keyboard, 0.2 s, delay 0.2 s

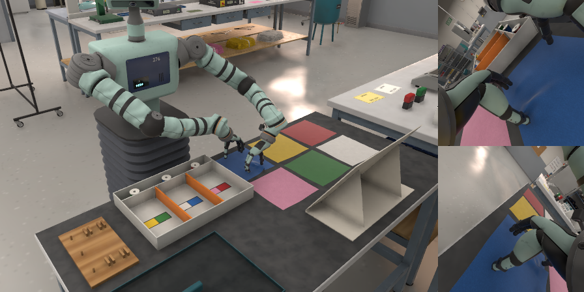R 59 832 1388, 1 100 1, 77 -2 64, 71, tips 13 -3 104, 18 81 106, 4 81 106. L 144 834 1286, -1 100 -2, 76 2 65, 70, tips 12 2 105, 18 -81 105, 4 -81 105. Base. Camera 856, 0 50 87, 100 0 0

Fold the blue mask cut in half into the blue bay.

R> f4 L> a1 f4
